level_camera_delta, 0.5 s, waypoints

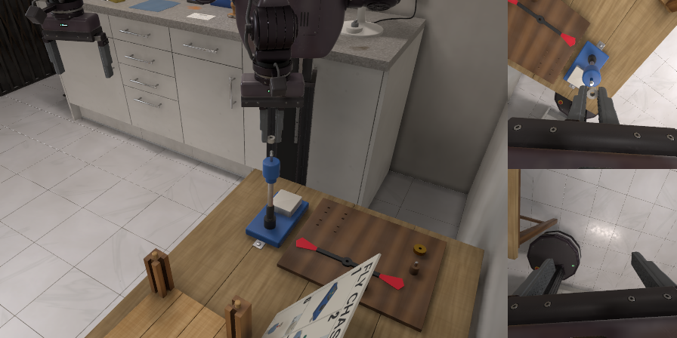R -386 355 853, 0 100 0, -98 0 18, 110. L 31 412 662, 0 100 1, -100 0 2, 15. Base. Camera 1480, 0 60 80, 100 1 0

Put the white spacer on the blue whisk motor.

R500500501 L500514501499500501485 B500500500
